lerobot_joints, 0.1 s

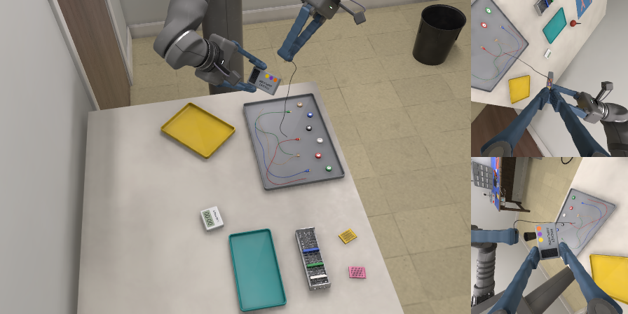R joints 131 -10 138 94 33 116 -111, 536 -240 302, 4 71 -70, 23 -69 -69, 43. L joints 77 7 -52 81 -123 94 51, 563 -165 351, 3 -72 -69, 20 -67 72, 2. Camera 1207 -717 1061, -52 32 -80, 56 83 -3
{"right_j1.pos": 130.8, "right_j2.pos": -9.9, "right_j3.pos": 138.0, "right_j4.pos": 94.5, "right_j5.pos": 33.3, "right_j6.pos": 116.5, "right_j7.pos": -111.0, "right_grip.pos": 34, "left_j1.pos": 77.2, "left_j2.pos": 6.8, "left_j3.pos": -52.2, "left_j4.pos": 81.2, "left_j5.pos": -122.5, "left_j6.pos": 94.4, "left_j7.pos": 51.1, "left_grip.pos": 2}

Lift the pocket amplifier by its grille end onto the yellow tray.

{"right_j1.pos": 131.8, "right_j2.pos": -11.1, "right_j3.pos": 138.0, "right_j4.pos": 95.0, "right_j5.pos": 33.0, "right_j6.pos": 118.1, "right_j7.pos": -112.5, "right_grip.pos": 24, "left_j1.pos": 76.7, "left_j2.pos": 6.0, "left_j3.pos": -52.4, "left_j4.pos": 80.4, "left_j5.pos": -122.9, "left_j6.pos": 93.5, "left_j7.pos": 51.0, "left_grip.pos": 0}
